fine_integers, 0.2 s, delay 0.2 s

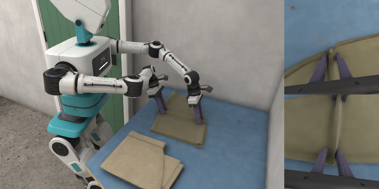R 443 149 820, 40 -8 -91, -20 -98 0, 29. L 654 105 819, 29 -6 -95, -21 -98 0, 30. Base. Camera 568 -900 1533, -21 84 -50, 97 24 1
44318,14925,81999,30157,-3039,6503,2926,65385,10494,81900,30586,-3189,4681,2985,0,0,0

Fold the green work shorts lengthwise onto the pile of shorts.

44352,14830,81602,30156,-3027,6373,2426,65368,10600,81308,30670,-3087,4632,2230,-1,-6,0
